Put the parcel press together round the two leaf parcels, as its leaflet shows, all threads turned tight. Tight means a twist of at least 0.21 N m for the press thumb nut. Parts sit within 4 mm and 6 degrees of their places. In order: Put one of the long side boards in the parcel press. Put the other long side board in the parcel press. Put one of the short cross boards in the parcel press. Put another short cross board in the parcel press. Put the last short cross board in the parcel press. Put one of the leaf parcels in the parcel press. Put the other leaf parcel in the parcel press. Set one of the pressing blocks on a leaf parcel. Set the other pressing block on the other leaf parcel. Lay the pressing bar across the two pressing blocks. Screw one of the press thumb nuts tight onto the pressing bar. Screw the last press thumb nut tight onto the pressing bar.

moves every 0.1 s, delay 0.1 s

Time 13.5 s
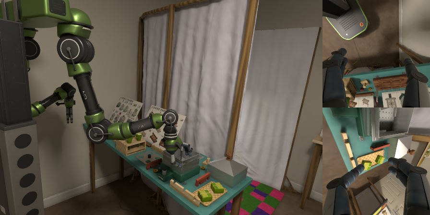C512 R538615460548584524561448560055t500464645i512535647m488535647e439576462 L342603582500600500458500591126t500575645i512426647m488426647e301578501

R497547489496499522500
R498536494498500515500
R498523497499500509500
hold
hold
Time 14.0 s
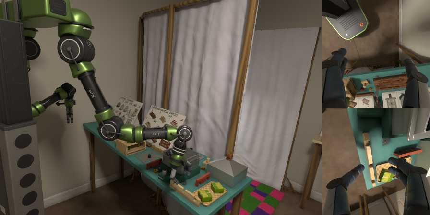C512 R537632457525595521572468562055t500464645i512535647m488535647e450572461 L342603582500600500458500591126t500575645i512426647m488426647e301578501

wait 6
R499499500
hold
hold
R499503500500500498500t500504500i500496500m500496500
R498508500500500496500t500505500i500495500m500495500
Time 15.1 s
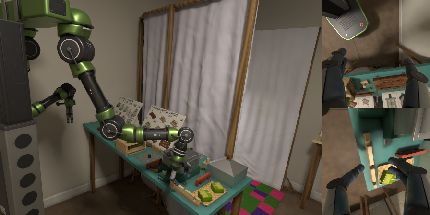C512 R537633457524595521572468562054t500464645i512535647m488535647e450571461 L342603582500600500458500591126t500575645i512426647m488426647e301578501

R497515500500500498500t500505500i500495500m500495500
R498519500500501501500t500505500i500495500m500495500
R498522500t500505500i500495500m500495500
R499523500t500505500i500495500m500495500
R499521500t500505500i500495500m500495500
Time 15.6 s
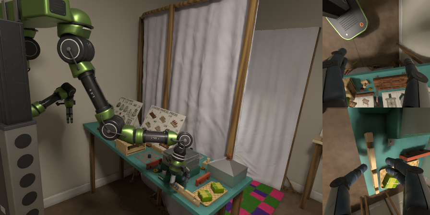C512 R537640457524595521572468561038t500472646i512527647m488527647e450571461 L342603582500600500458500591126t500575645i512426647m488426647e301578501

R499517500t500505500i500495500m500495500
R498510500t500505500i500495500m500495500
Rt500505500i500495500m500495500
Rt500505500i500495500m500495500
Rt500505500i500495500m500495500
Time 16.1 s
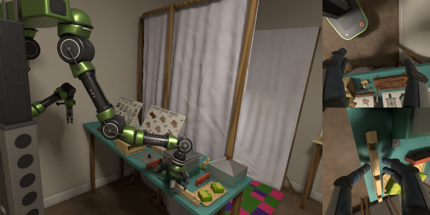C512 R537645457525595520572468561024t500479645i512520647m488520647e451571461 L342603582500600500458500591126t500575645i512426647m488426647e301578501

Rt500505500i500495500m500495500
Rt500505500i500495500m500495500
Rt500505500i500495500m500495500
Rt500505500i500495500m500495500
Rt500503500i500495500m500495500
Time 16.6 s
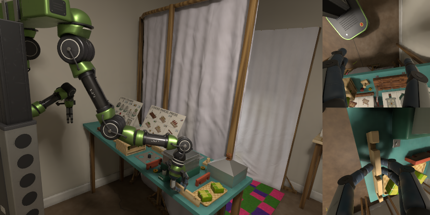C512 R537645457525595520572468561011t500486646i512514647m488514647e451571461 L342603582500600500458500591126t500575645i512426647m488426647e301578501

Rt500501499i500499499m500499499
Rt500510496i500493497m500493497
Rt500518491i500487494m500487494
Rt500523487i500483492m500483492
Rt500521489
